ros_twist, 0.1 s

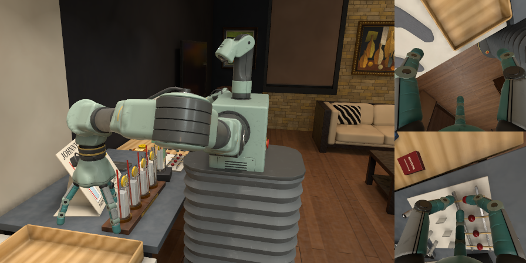R 441 -706 67, 17 -19 -97, -65 71 -26, 28, tips 0 -22 146, 19 10 146, -19 11 147. L 320 438 272, 0 0 -100, 0 -100 0, 142, tips 0 82 147, 71 -41 147, -71 -41 147. Base. Camera -65 1047 670, 21 -94 -26, -97 -22 1

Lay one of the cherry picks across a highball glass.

right_twist: {linear: {x: 0.002, y: -0.003, z: -0.068}, angular: {x: 0.00, y: 0.00, z: 0.00}}
right_gripper: {position: 0.028}
right_thumb: {thumb_x: 0.000, thumb_y: 0.000, thumb_z: 0.000}
right_index: {index_x: 0.000, index_y: 0.000, index_z: 0.000}
right_middle: {middle_x: 0.000, middle_y: 0.000, middle_z: 0.000}
left_twist: {linear: {x: 0.000, y: 0.000, z: 0.000}, angular: {x: 0.00, y: 0.00, z: 0.00}}
left_gripper: {position: 0.142}
left_thumb: {thumb_x: 0.000, thumb_y: 0.000, thumb_z: 0.000}
left_index: {index_x: 0.000, index_y: 0.000, index_z: 0.000}
left_middle: {middle_x: 0.000, middle_y: 0.000, middle_z: 0.000}
cmd_vel: {linear: {x: 0.000, y: 0.000}, angular: {z: 0.00}}
